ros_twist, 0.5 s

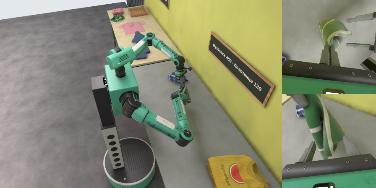R 563 23 1060, 52 61 -60, 74 -68 -4, 73. L 592 106 1135, 13 -18 -98, -82 -57 -1, 4. Base. Camera -22 -1189 2297, 13 73 -68, 97 -23 -6

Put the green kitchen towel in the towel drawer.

right_twist: {linear: {x: 0.022, y: 0.027, z: -0.025}, angular: {x: 0.00, y: 0.00, z: 0.00}}
right_gripper: {position: 0.073}
left_twist: {linear: {x: 0.001, y: 0.001, z: 0.000}, angular: {x: 0.00, y: 0.00, z: 0.00}}
left_gripper: {position: 0.000}
cmd_vel: {linear: {x: 0.000, y: 0.000}, angular: {z: 0.000}}
